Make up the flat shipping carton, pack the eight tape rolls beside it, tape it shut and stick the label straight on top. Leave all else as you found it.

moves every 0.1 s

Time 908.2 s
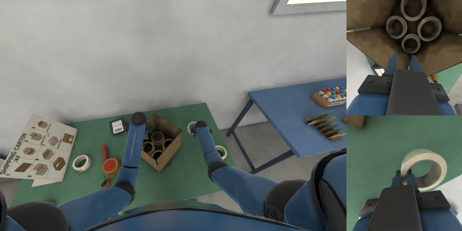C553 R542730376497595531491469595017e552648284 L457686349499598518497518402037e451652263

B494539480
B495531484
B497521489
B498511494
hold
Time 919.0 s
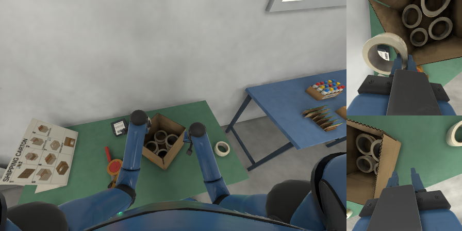C553 R524686336495598520599507490036e551656252 L458672349489595530528531409017e451652262

L565504512498513500500
L542503506498509500500
L516500502
hold
hold
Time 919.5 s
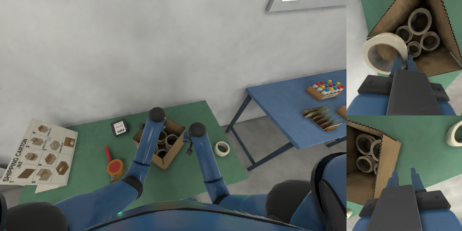C553 R524686336495598520599507490036e550656252 L477674352493596528516529405017e456650267

L499499499501500500500
hold
L500508502499500500500
L499526505495500499500
L498540507492500498500
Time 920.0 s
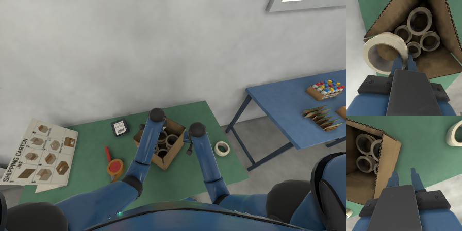C553 R524686336495598520599507490036e551656253 L476679354494597524516525405017e456650268

L497544508491500497500
L497542508492500497500
L498538509493500498500
L499535509493500498500
L499534509493500498500
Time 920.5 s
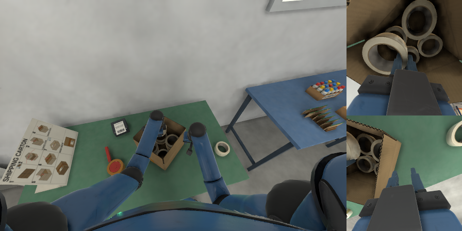C553 R524686336495598520599507490036e551656252 L475702358498600508517508402017e456646276

L499539508495500499500
L500547504498500499500
L499544500
L499528499
L500513500501500500519
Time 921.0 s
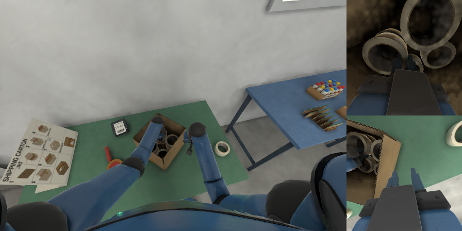C553 R524686336495598520599507490036e551656252 L475724360500600502517502402017e457641284

hold
L500500499
hold
hold
L500500500
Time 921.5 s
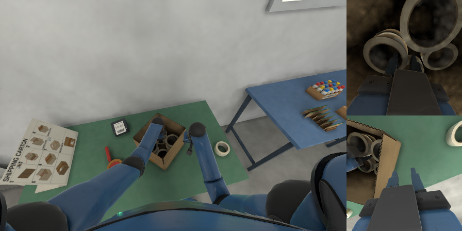C553 R524686336495598520599507490036e551656253 L475725360500600503517503402036e457641285

hold
hold
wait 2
L500472500
L500444500
L501439496503500501500
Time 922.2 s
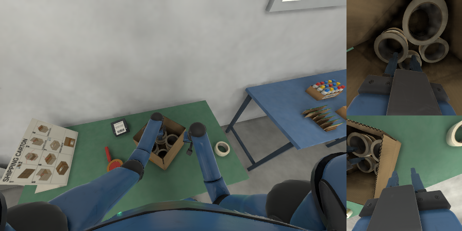C553 R524686336495598520599507490036e551656252 L475710360500600504517504402036e457643281

L501446491505500502500
L501449489507500502500
L500451489507499502514
L482460481506494499500
L460470471505488494500
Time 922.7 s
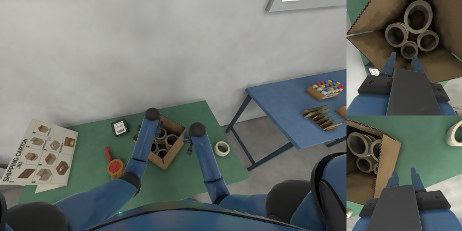C553 R524686336495598520599507490036e550656252 L469684352498599517523517404050e454649270

L448478465504486492500
L445482463503485493500
L445489461502485494500
L446498460501487495500
L447506459499487497500
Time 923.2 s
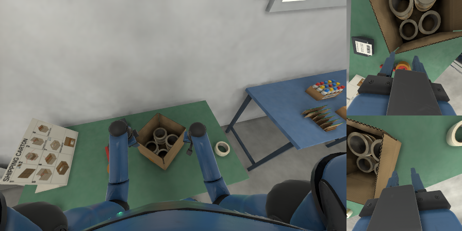C553 R524686336495598520599507490036e551656253 L440679331505597523550517415050e445655248

L447512459497487498500
L447516459496487498500
L447517458495486498500
L447518458495486498500
L448519458495486499500
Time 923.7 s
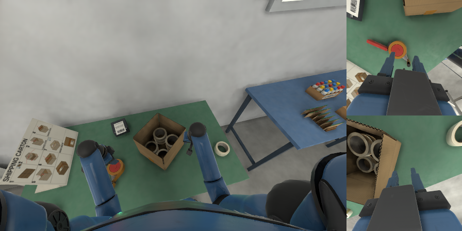C553 R524686336495598520599507490036e551656253 L412687308505598517571508430050e447656234

L448519457494485499500
L448519457494485499500
L448519458495485500500
L448519458495485501500
L448518457496485501500
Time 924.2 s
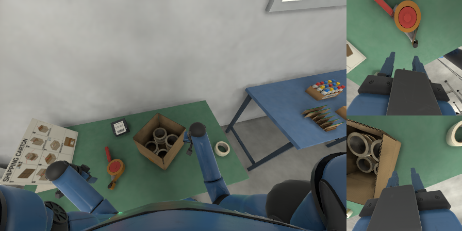C553 R524686336495598520599507490036e551656253 L386697286504599510586502449050e447656235

L448518457496486500500
L448518457496487500500
L448519457496487501500
L448519457497487502500
L448518457497488502500
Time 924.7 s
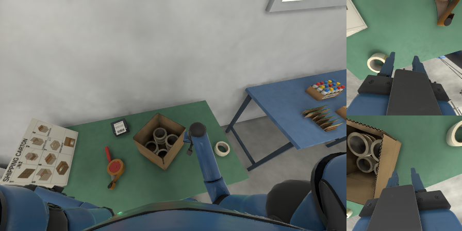C553 R524686336495598520599507490036e551656253 L358707263502600505596499473050e434655240

L449518456497489502500
L449519456497489502500
L453523460497489501500
L461524466498490501500
L476516479498494501500
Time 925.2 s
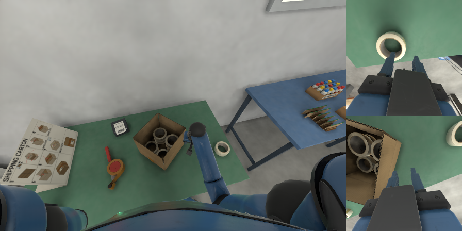C553 R524686336495598520599507490036e551656253 L332720239501600501600499494050e412649238

L491505492499498501500
hold
hold
hold
hold
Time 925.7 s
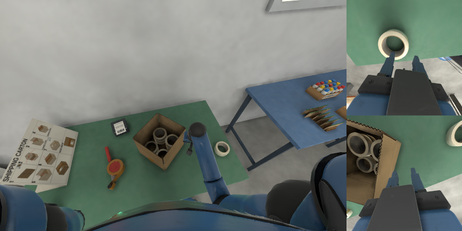C553 R524686336495598520599507490036e551656252 L330720239500600500600500495050e409648237

L500516500
L501531500
L502535500
L502532500
L502525500
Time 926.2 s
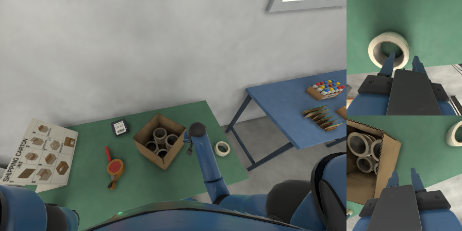C553 R524686336495598520599507490036e551656253 L332736239500600500600500495050e406647237

L501516500
L500507500
hold
hold
L500499500500500500460
L500499500500500500460
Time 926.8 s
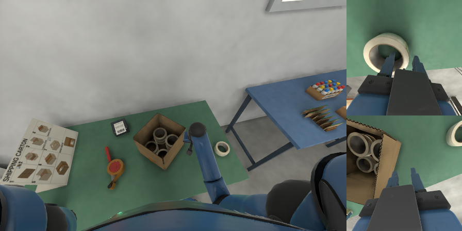C553 R524686336495598520599507490036e551656253 L332739239500600500600500495050e404646237

L500500500500500500460
L500500500
L500500500500500500465
hold
hold
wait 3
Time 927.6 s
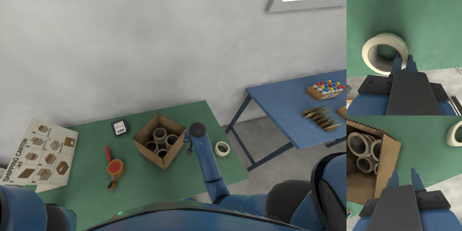C553 R524686336495598520599507490036e551656253 L332739239500600500600500495018e403646237

L500480500
L503462503500499500500
L521462517500498500500
L542469533500497500500
L551471542501497500500
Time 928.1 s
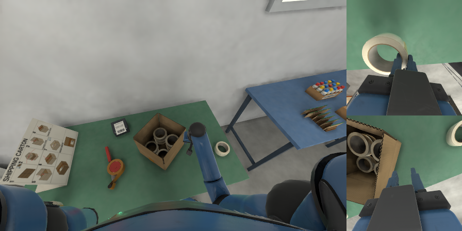C553 R524686336495598520599507490036e551656253 L344723249500600500600500498018e420652239

L553471544501498500500
L553472543502498500500
L553472542
L553471542502499500500
L553471543503500501500
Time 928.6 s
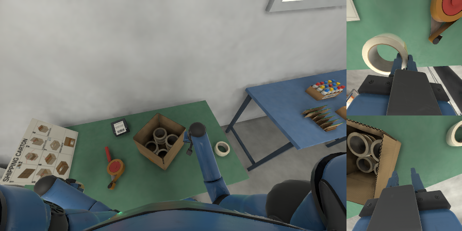C553 R524686336495598520599507490036e551656253 L373707273498600503600502501017e444656237

L554471543503501501500
L554471542503502501500
L554471542504502501500
L554471543505502501500
L554472543506503501500
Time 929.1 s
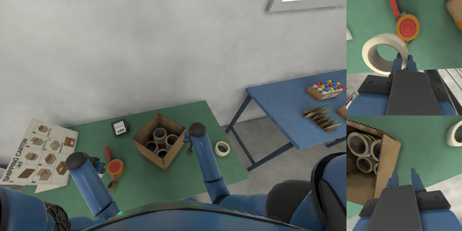C553 R524686336495598520599507490036e551656253 L399693294495600508600505498017e451656230

L555472543506503502500
L555472543507502502500
L556473544508501502500
L557475544509500502500
L557476544509499501500
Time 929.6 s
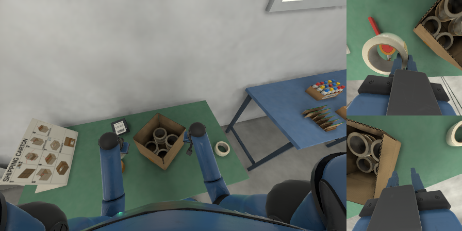C553 R524686336495598520599507490036e551656253 L432677320490597522599510497017e446656234

L558478544509497500500
L559481544508495499500
L559486543506493498500
L560491543503491496500
L562495542501489494500
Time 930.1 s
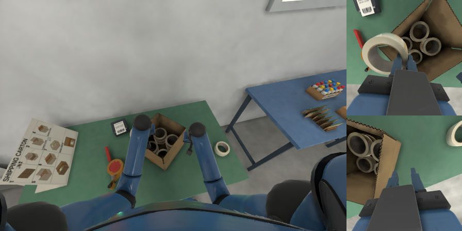C553 R524686336495598520599507490036e551656253 L464671344490595530599507512017e451654256

L560498540500488494500
L539499525500492496500
L515498509
hold
hold
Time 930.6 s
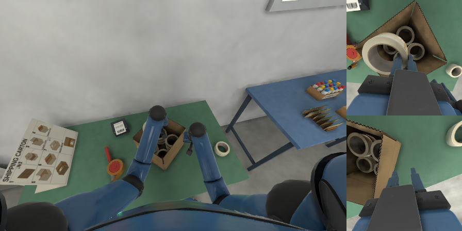C553 R524686336495598520599507490036e551656252 L477670353492595529598502521017e457649268

hold
hold
hold
hold
L501499500
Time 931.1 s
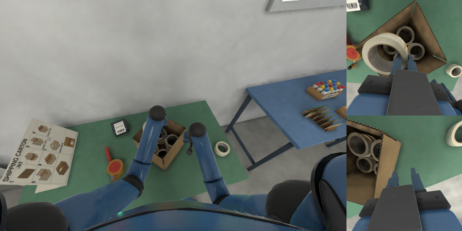C553 R524686336495598520599507490036e551656252 L477671353492595529598502521017e457649268

hold
hold
L495520498495500500500
L491542497490500499500
L489550497489500498500
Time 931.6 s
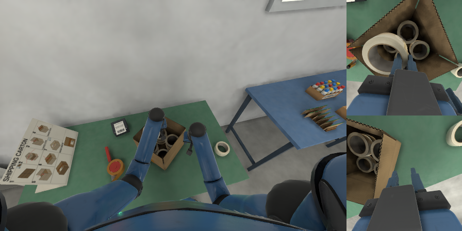C553 R524686336495598520599507490036e551656253 L475683352494598519598502521017e456650269

L488547497490500498500
L488543496491500499500
L489539495492500499500
L489537495493500498500
L491537496493500498500
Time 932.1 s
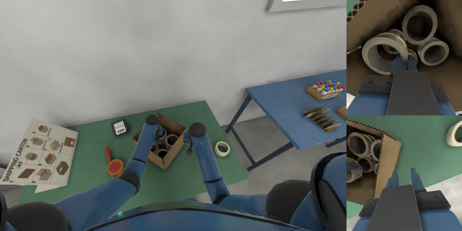C553 R524686336495598520599507490036e551656253 L469707350498600503598502520017e453649270

L494544498
L498548499
L499536499
L500519500500500500519
L500506500
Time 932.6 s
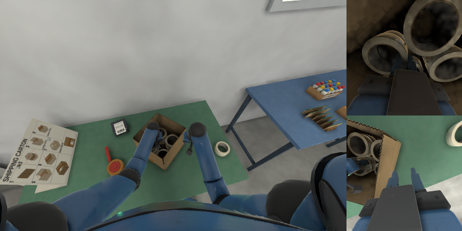C553 R524686336495598520599507490036e551656252 L468725350499600500598501520017e453648273

L500500499
hold
hold
L500500500
hold
hold
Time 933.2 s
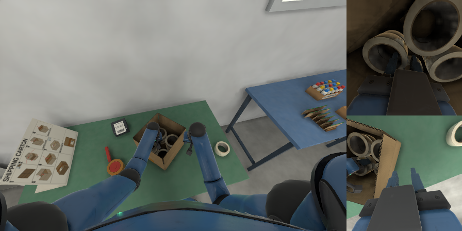C553 R524686336495598520599507490036e551656253 L468725350498600500598502520036e453648274

R526513509497508500514 L500470500
R552525517495515500500 L501441501501500500500
R561529519494516501500 L505437502503500501500
R561529519494516501500 L510444502506500502500
R561529520495516500500 L512446503507500502500
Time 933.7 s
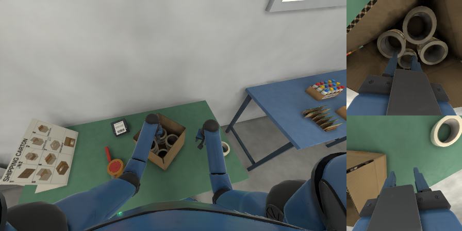C553 R548698344497599512594506467050e553655259 L470700351497600506598502520036e454649270

R560529519495515499500 L511451503506500502500
R560530519495515499500 L506469502504500501500
R558531518495515499500
R549531515495513499500
R538529511496511500500
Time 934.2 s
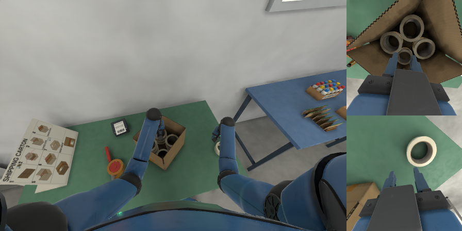C553 R579716354500600502582501442050e560651276 L472686351495599512598502520036e455649270

R521518506498507500500
R506505501
R500499499500500499500 L500499499
hold
hold
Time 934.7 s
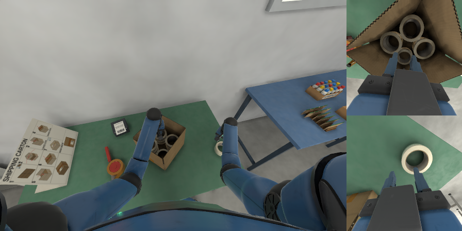C553 R585720356500600499578500437050e563649280 L473686351495599512598502520036e455649270

hold
R500516501
R500531501
R500535500
R499532500
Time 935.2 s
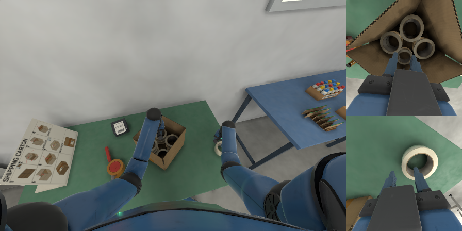C553 R584731356500600499578500437050e564647283 L473686351495599512598502520036e455649270

R499525500
R500516500
R500507499
R500501499
hold
